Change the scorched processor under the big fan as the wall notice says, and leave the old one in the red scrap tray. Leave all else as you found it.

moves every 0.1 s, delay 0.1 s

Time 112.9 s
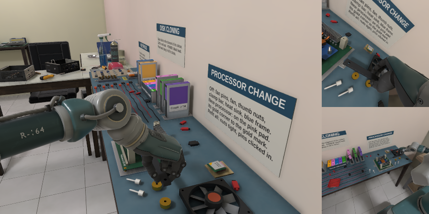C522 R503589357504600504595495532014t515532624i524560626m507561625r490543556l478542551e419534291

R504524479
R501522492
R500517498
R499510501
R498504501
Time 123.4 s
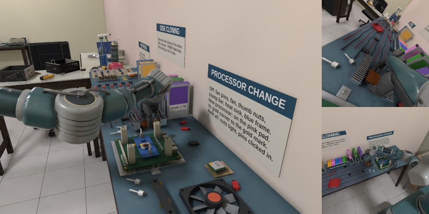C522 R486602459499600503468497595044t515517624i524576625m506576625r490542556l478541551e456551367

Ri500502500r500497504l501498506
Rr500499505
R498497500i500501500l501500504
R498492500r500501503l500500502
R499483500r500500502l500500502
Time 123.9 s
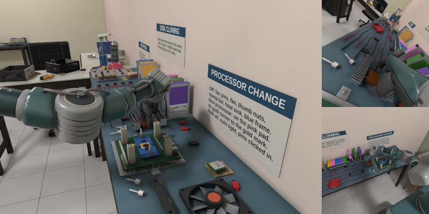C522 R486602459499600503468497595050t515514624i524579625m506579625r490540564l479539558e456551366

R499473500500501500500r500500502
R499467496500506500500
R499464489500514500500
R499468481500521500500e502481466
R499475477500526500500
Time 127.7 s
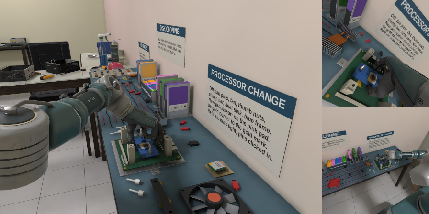C522 R488598413502600500595498532059t515510624i524584625m506584625r490540566l479539560e448542323

R499499500
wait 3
Rt500506500i500495500m500495500
hold
Ri500495500m500495500
Rt500504500i500495500m500495500
Rt500504500i500495500m500495500
Rt500502500i500499500m500499500
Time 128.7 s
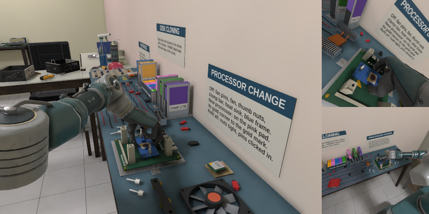C522 R488598413502600500595498533048t515515624i524578625m506578626r490540566l479539560e447542323

Rt500508499i499498500m500498499r500500499l500500499
Rt501513498i499496499m500496498r500500497l501500497
R499497500t501513498i499495499m500495498
R499493500t501513498i500493499m500493498r500500497l501501497
R499487500r500500497l501500497
R499484501m500493499l500500498
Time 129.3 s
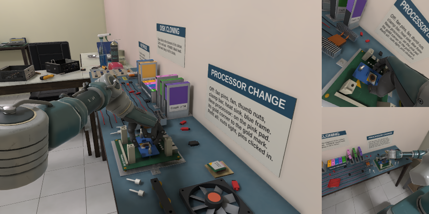C522 R488597413502600500595498533046t515517624i524578625m506577625r490540563l479539557e447542323

R499478501r500500497l500500498
R499470501500499500500
R498465507500494500500r500501497l500501498
R498467516499485500500
R499474525499476500500e505488507
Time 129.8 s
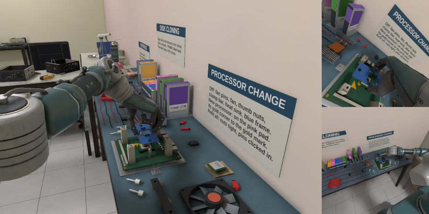C522 R488585414502600501594498535046t515517624i524577625m506577625r490540559l479540553e448538322

R499481530500471500500r499501499l500501499e506491511
R498486533500469500500e507494513
R498487533501468500500e508497517
R499487533501468500500i499493499r500501499l500501499e509497520
R499487532501468500500
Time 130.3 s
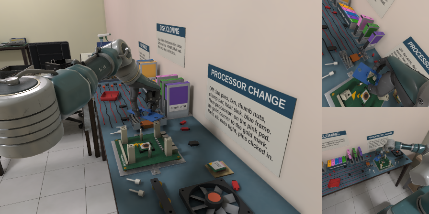C522 R487575429501600501565499576046t515517624i524577625m506577625r490541557l478541552e452533329

R498488532500468499500
R498487532500468499500
R498487533500468500500
R498488533500468500500
R498489531500470500500
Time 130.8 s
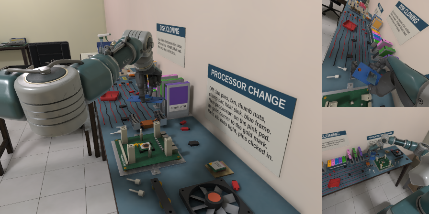C522 R487568445500600502515498599046t515517624i524577625m506577625r490542556l478542551e457533345

R498490528500472499500
R498494523501477499500
R498501517501483499500
R499513510500490500500
R499527505e499511508
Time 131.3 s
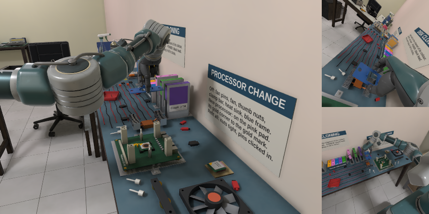C522 R486565458499600503471497596046t515517624i524577625m506577625r490542556l478542551e458534365

R499538502e498516500
R499542500500500499500e498519498
R499541500
R498538500
R498530500
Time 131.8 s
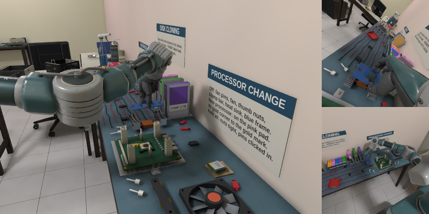C522 R487583459499600502467497594046t515517624i524577625m506577625r490542556l478542551e458542366

R499521500
R499511501
hold
hold
hold
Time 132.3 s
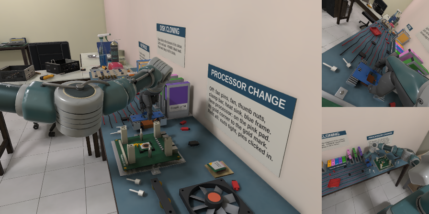C522 R486593459499600503467497594046t515517624i524577625m506577625r490542556l478542551e457547366

Rt501507500i499497500m500497500
Rt499500500i500499500m500499500
Rt500499500i500501500m500501500
Rt500499500i500502500m500502500
Rt500499500i500503500m500503500
Rt500498500i500503500m500503500
Rt500495500i500504500m500504500r500499504l501498502
Rt500496500l500499503
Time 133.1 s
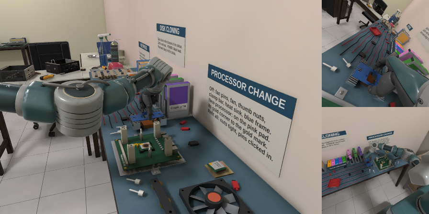C522 R486593459500600503467497594052t515514624i524580625m507581625r490542556l478542551e457547366

Rr500499507l501498505
Rm500501500l500499504
R499497500r500500504
R499493500r500500502l500500502
R499485499500502500500r500500502
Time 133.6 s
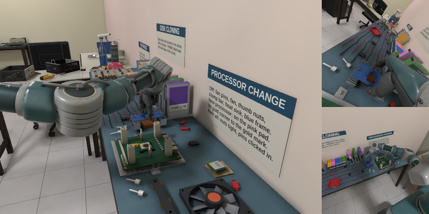C522 R487593459499600503467497594058t515510624i524583625m507584625r490540564l478540557e457547366

R498478497500506500500l500500502
R498476493500513500500e502486481
R498479488500521500500l501500501
R499483485500526500500
R499486484500528500500
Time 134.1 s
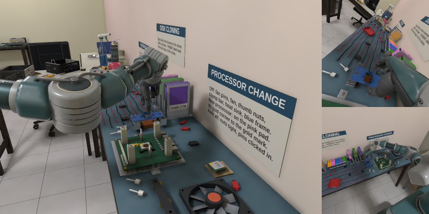C522 R487583457500600503484497599059t515510624i524583625m507584625r490540566l478540559e458541359

R499486484500529500500
R499486484500529500500
R498487485500527500500
R498489487500525501500e498487487
R499491490500520501500e498487489
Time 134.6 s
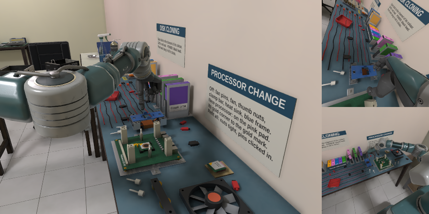C522 R487576448502600502533497594059t515510624i524583625m507584625r490541566l479540559e456535345

R499493493500514500500e499492495
R499496496500508500500
hold
hold
hold
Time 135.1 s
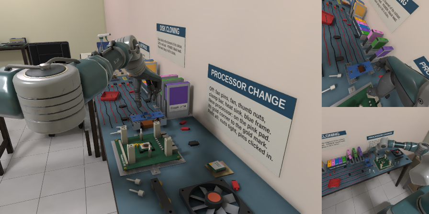C522 R487574444501600502553497585059t515510624i524583625m507584625r490541566l479540559e456532342

hold
Ri500501500
Rt500497501i499504501m499495498
Rt500491501i496511501m498481489
Rt500484500i494517500m499464469
Rt500482498i493516498m500468460
Ri495510497m502482464
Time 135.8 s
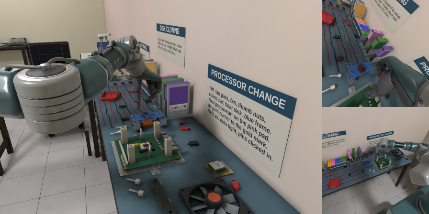C522 R487574444501600502553498585065t515497625i519599626m505553603r490541566l479540559e456532342

Rm501495480
hold
Rm500500497
hold
Rt500501501i499492502
R499500497499502500500t500507501i499486502
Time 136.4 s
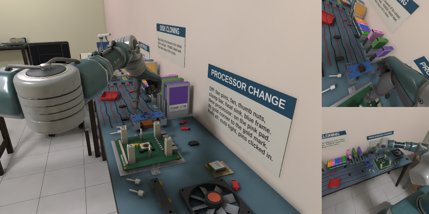C522 R487574444501600502553498585071t515488623i515605624m506544575r490541566l479540559e456532342

R499502492499505500500t500511501i500484497
R498505484500510500500t500514501i500488494
R498509476500515500500i500490486
R499512467500521500500i501490486
R500514460500525500500t500501497i500496492
